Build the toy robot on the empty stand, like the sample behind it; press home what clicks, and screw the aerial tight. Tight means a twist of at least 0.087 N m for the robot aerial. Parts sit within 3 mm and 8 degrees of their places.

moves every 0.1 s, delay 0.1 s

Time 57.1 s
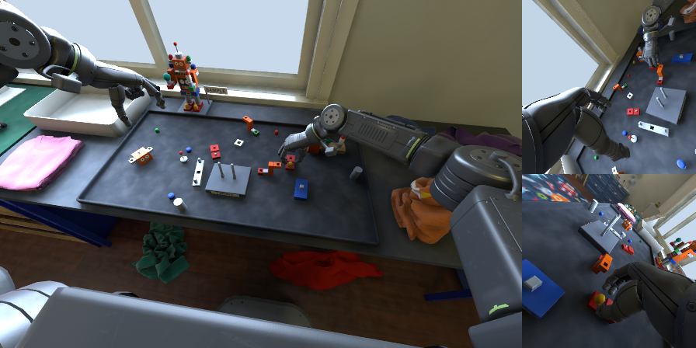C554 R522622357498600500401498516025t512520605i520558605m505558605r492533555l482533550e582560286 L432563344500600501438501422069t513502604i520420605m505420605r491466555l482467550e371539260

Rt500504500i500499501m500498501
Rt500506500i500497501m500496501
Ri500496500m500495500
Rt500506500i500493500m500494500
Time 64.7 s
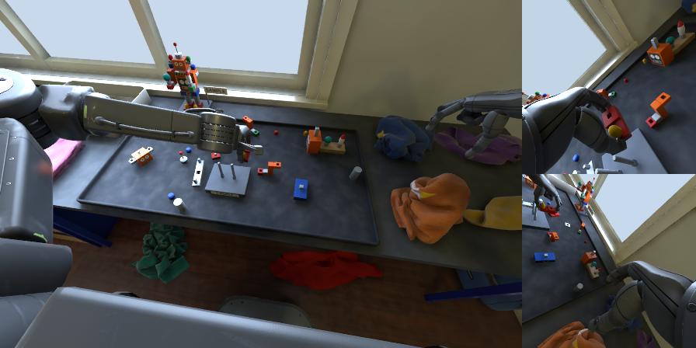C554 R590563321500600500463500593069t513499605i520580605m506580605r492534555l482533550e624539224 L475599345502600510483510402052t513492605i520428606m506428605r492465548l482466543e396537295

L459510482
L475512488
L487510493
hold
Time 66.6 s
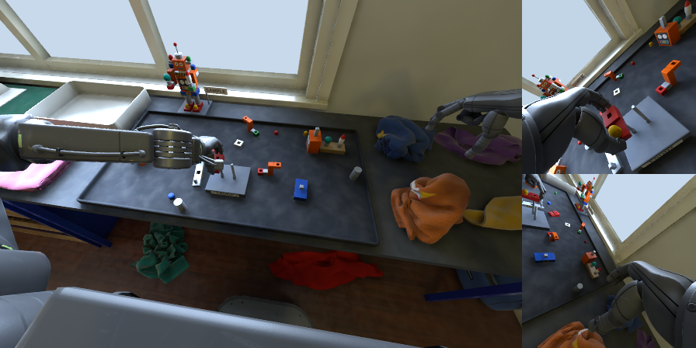C554 R590563321500600500463500593069t513499605i520580605m506580605r492534555l482533550e623539224 L464603341502600508484508402052t513492605i520428606m506428605r492464547l482465543e386541287

L499520497
L499525497
L499530497
L499534497
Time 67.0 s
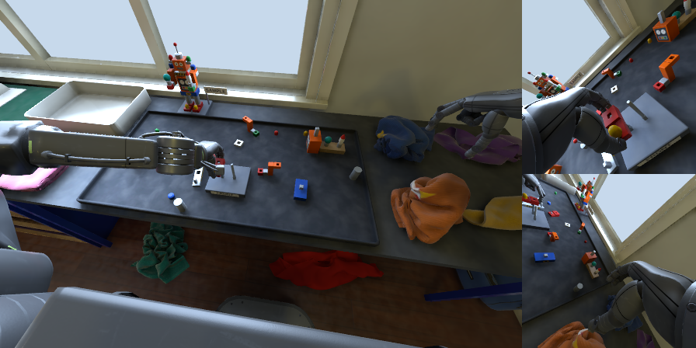C554 R589563321500600500463500593069t513499605i520580605m506580605r492534555l482533550e623539224 L464609341502600508484508402052t513492605i520428606m506428605r492464547l482465543e387544288

L499536497e519516519
L498533497e518513518
L498528497
L498520497
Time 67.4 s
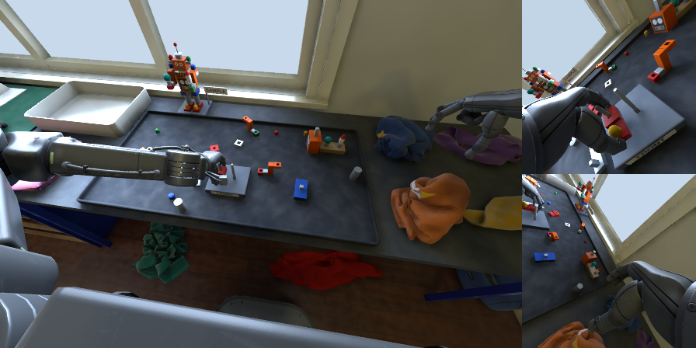C554 R590563321500600500463500593069t513499605i520580605m506580605r492534555l482533550e623539224 L464619341502600508484508402052t513492605i520428606m506428605r492464547l482465543e389548289

L499514497
hold
hold
hold
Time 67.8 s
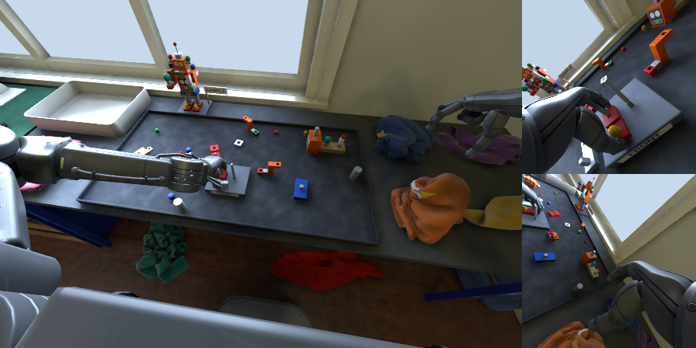C554 R589562321500600500463500593069t513499605i520580605m506580605r492534555l482533550e623539224 L464622341502600508484509402052t513492605i520428606m506428605r492464547l482465543e389549290

L499500498500500500500
hold
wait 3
Lt501487499i500506500m499506499
Lt500497500i500502500m500501500
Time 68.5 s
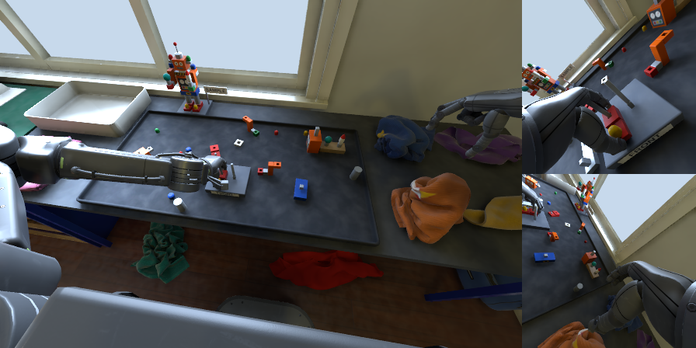C554 R589562321500600500463500593069t513499605i520580605m506580605r492534555l482533550e623539224 L464622341502600508484509402052t513493605i520428606m505428605r492464547l482465543e389549290

Lt500501500i500499500m500499500
Lt500501500i500498500m500498500
Lt500502500i500498500m500498500
Lt500502500i500497500m500497500
Lt500505500i500495500m500496500r500500501l500500501
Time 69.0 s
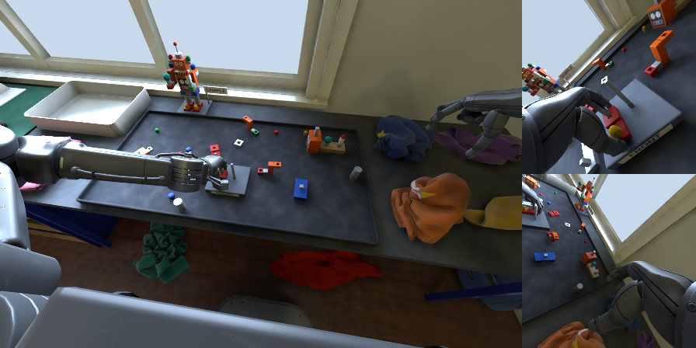C554 R590562321500600500463500593069t513499605i520580605m506580605r492534555l482533550e623539224 L464622341502600509484509402057t513495605i520426606m505425605r492464547l482465543e389549290

Lr500501504l501502504
Lr500501503l500501503
Lm500499500r500501505l501501505
L499501497r500501504l500501503
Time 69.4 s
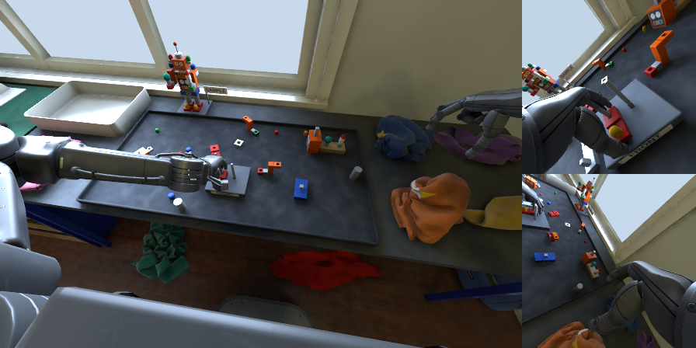C554 R590562321500600500463500593069t513499605i520580605m506580605r492534555l482533550e623539224 L464622341502600509484509402065t513500605i520421606m505422605r492465551l482466546e389549290

L498496497r500501504l500501503
L495487497499502501500t500497500i500503500m500504500l500500502
L488472498499505501500t500491500i500508500m500509500
L479457499498509501500t500489500i500511500m500512500r500500501
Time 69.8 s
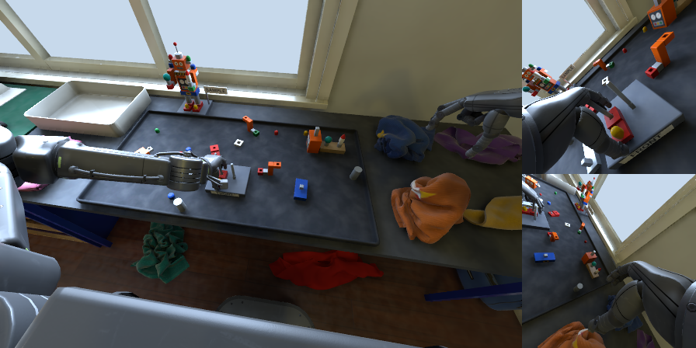C554 R589562321500600500463500593069t513499605i520580605m506580605r492534555l482533550e623539224 L463619341502600508483508402063t513499605i520423606m505423605r492466555l482467549e387547288

L469442501498513501500t500489500i500511500m500512500e483472478
L463432502497516501500t500490500i500511500m500511500
L459426503497518500500t500491500i500505500m500505500
L457423503497519500500t500498500i500506500m500504500
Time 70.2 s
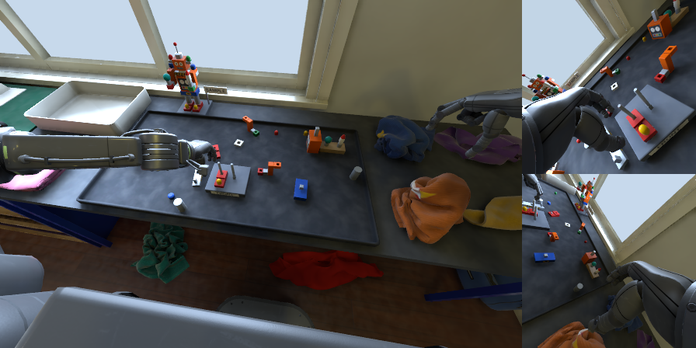C554 R590563321500600500463500593069t513499605i520580605m506580605r492534555l482533550e624539224 L455602342501600506470506405036t513486605i520436606m505438606r492466556l482467550e377540274

L456422503497520500500t500497500
L456424502497520501500t500497499i499504499m500504499
L459430502497519501500t499500500i500501500m500501500
L463440501498517501500t500499500
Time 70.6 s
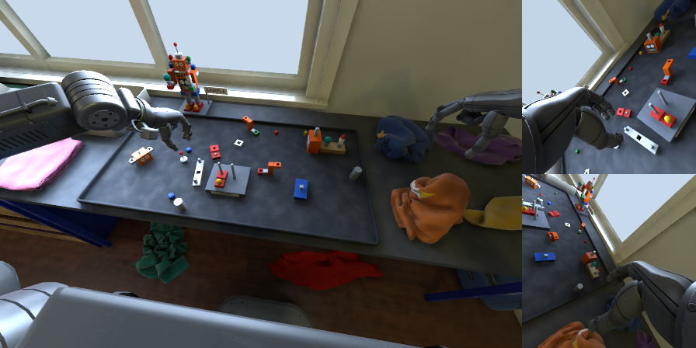C554 R590563321500600500463500593069t513499605i520580605m506580605r492534555l482533550e624539224 L441579344501600502451503413027t513481604i520441605m505441605r492466556l482467550e372539262

L471455500498514501500m500499500
L478469499498510501500t500499500m500499500
L486482499
L491490499499504501500
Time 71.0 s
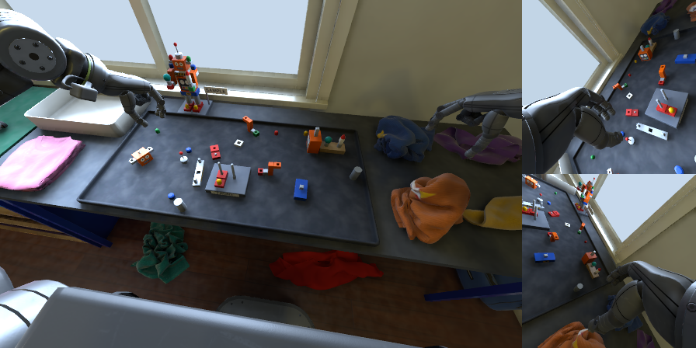C554 R590563321500600500463500593069t513499605i520580605m506580605r492534555l482533550e624539224 L433565345501600500439501420028t513481605i520440606m505441605r492466556l482467550e371538261

hold
hold
hold
hold
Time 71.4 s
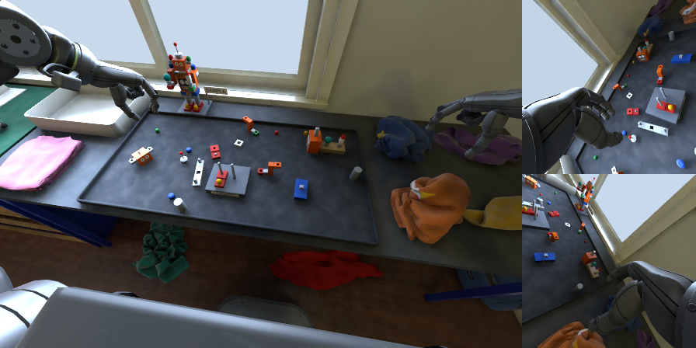C554 R590563321500600500463500593069t513499605i520580605m506580605r492534555l482533550e624539224 L431563345500600500438500422028t513481605i520440606m505440605r492466556l482467550e371538261

hold
B500502496
B499505487
B499510475
B499515464
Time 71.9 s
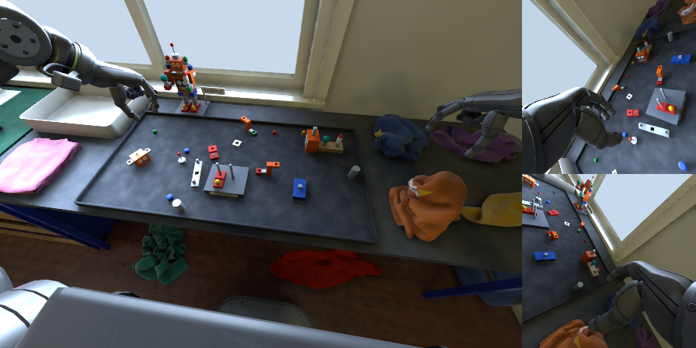C554 R589563321500600500463500593069t513499605i520580605m506580605r492534555l482533550e623539224 L431563345500600500438500422028t513481605i520440606m505440605r492466556l482467550e371538261

B499520453
B498524444
B498527435
B497530428
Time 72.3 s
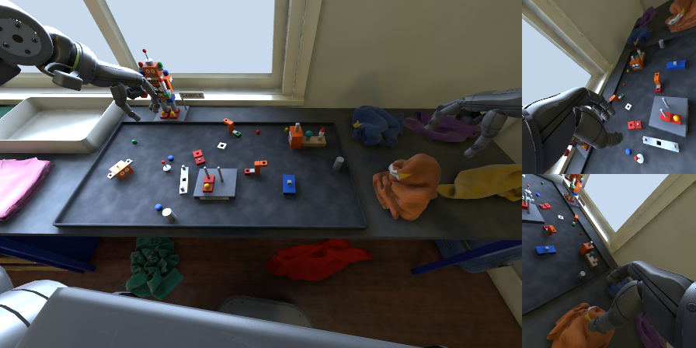C553 R591562323501600500463500593069t513499605i520580605m506580605r492534555l482533550e626539228 L432563347500600500438501422028t513481605i520440606m505440605r492466556l482467550e374537265

B498532422
L511501505 B499535418
R511508507 B500535417
B499534418
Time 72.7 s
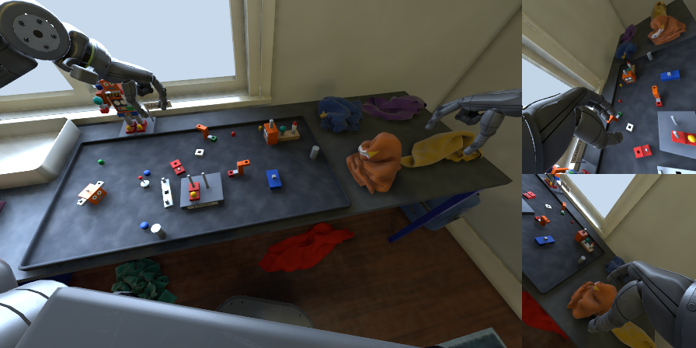C553 R595563326500600500463500593069t513499605i520580605m505580605r492534555l482533550e629539232 L436563350500600499437499422028t513481605i520440606m505440605r492466556l482467550e379535271

B498533419
B498532423
B498529429
L502501499 B498526437
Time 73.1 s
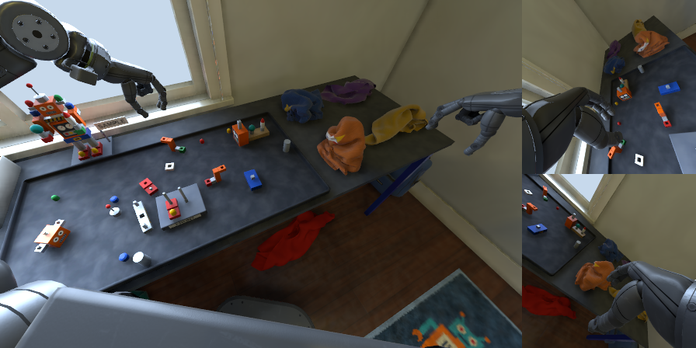C553 R594562326500600500463500593069t513499605i520580605m506580605r492534555l482533550e629539232 L436563350500600500438500422028t513481605i520440606m505440605r492466556l482467550e379535271

B498522445
L504500499500500500500 B499519455
L503499497 B499514466
B500510478
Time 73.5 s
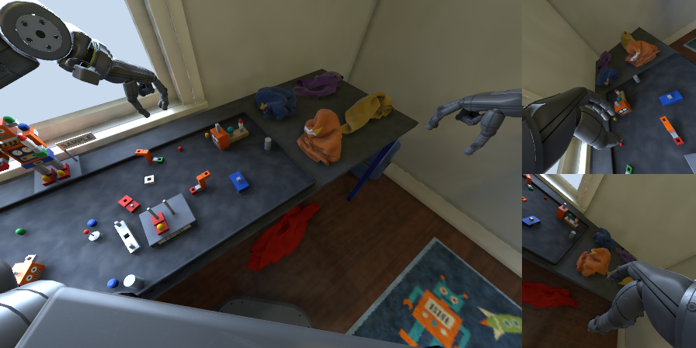C553 R595563325500600500463500593069t513499605i520580605m506580605r492534555l482533550e629539230 L436564349500600500438500422028t513481605i520440606m505440605r492466556l482467550e379535269

L502499495 B500505490
hold
hold
hold
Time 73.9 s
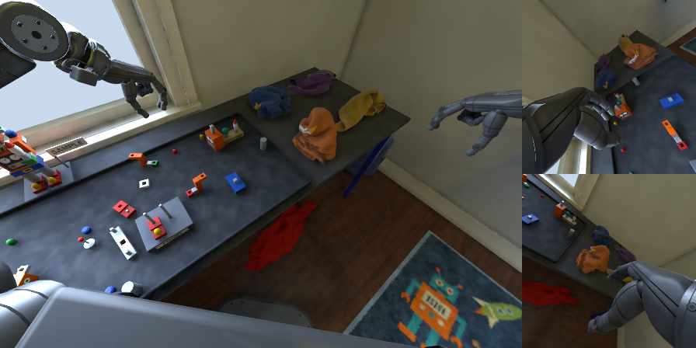C553 R595562325500600500463500593069t513499605i520580605m506580605r492534555l482533550e629540229 L436563349500600500438500422028t513481605i520440606m505440605r492466556l482467550e379535268

hold
hold
R499501498 L501504503500499500500 B500500500
L502509511500498500500
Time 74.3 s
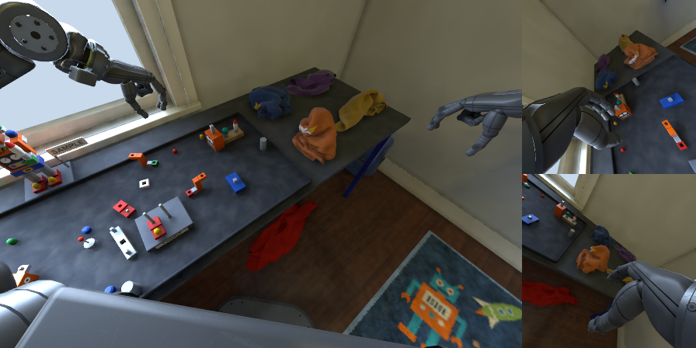C553 R594562325500600500463500593069t513499605i520580605m506580605r492534555l482533550e629540229 L436564349500600500438500422028t513481605i520440606m505440605r492466556l482467550e378535268

L503524526500496500500
R502501498 L505540539500494500500
L506557550500492500500
L507567555500491501500
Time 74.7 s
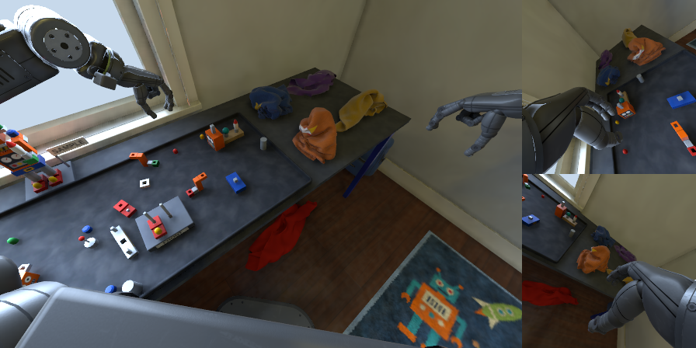C553 R594562325500600500463500593069t513499605i520580605m506580605r492534555l482533550e629540229 L437573360500600500442500419028t513481605i520440606m505440605r492466556l482467550e382535275

L506573557500491501500e538511557
L506576557501491501500
L505577557501491501500
L505577555501491501500
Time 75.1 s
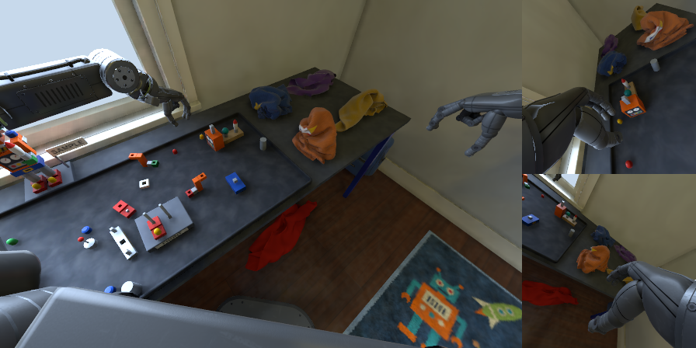C553 R594563324500600500463500593069t513499605i520580605m506580605r492534555l482533550e628540229 L438595378500600499450499414028t513481605i520440606m505440605r492466556l482467550e391537289

L505573550502491501500
L506566542502492501500
L507554529
L508541518
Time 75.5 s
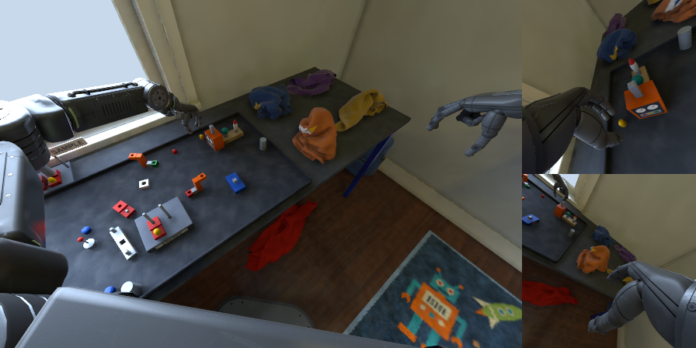C553 R594563324500600500463500593069t513499605i520580605m506580605r492534555l482533550e628540228 L439617393500600499457499410028t513481605i520440606m505440605r492466556l482467550e405547301

L507527507501498500500
L506514501
L507506495
hold
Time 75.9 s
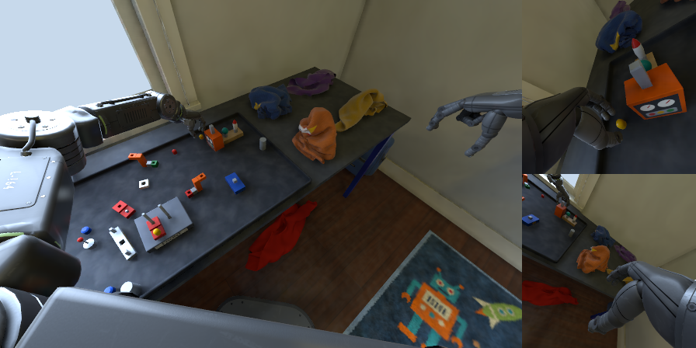C553 R593563324500600500463500593069t513499605i520580605m506580605r492534555l482533550e628540228 L438624398501600499460499408028t513481605i520440606m505440605r492466556l482467550e409553304

hold
L513497490
hold
hold
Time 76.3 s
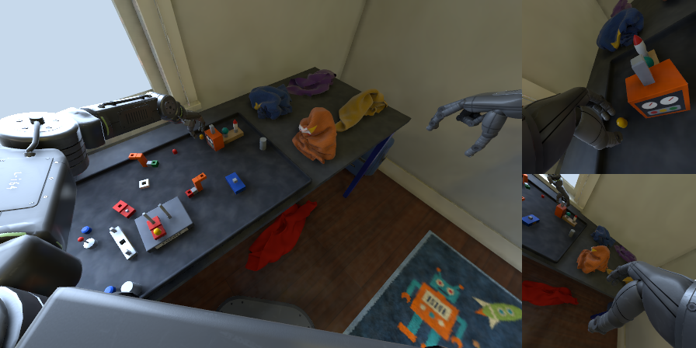C553 R594563324500600500463500593069t513499605i520580605m506580605r492534555l482533550e628540229 L438625398500600500460500408028t513481605i520440606m505440605r492466556l482467550e410553304

L511496490500495500500t500498500i500502500m500502500e519507509
L511495491500488500500t500495499i499504499m500502499r500500499
L513494490500482500500t500498500i500502500m500502500r499500500
L513495490500480500500r499500500
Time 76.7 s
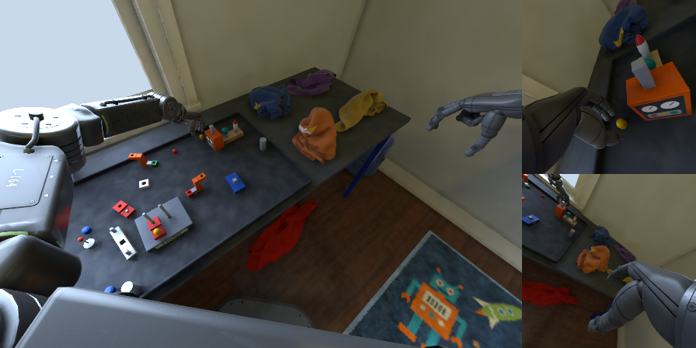C553 R594563324500600500463500593069t513499605i520580605m506580605r492534555l482533550e628540229 L439624398500600500468500405023t513478604i520443605m505442605r492466555l482467550e411550305

L511496491500483500500r500500501
L508497492500487500500
hold
hold
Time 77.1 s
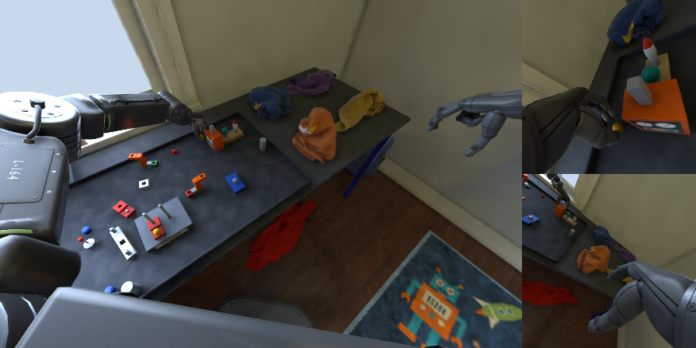C553 R593563324500600500463500593069t513499605i520580605m506580605r492534555l482533550e628540228 L441624397500600500482500402024t513479605i520443606m505443605r492466556l482467550e412546306

hold
Lr500500499
hold
hold
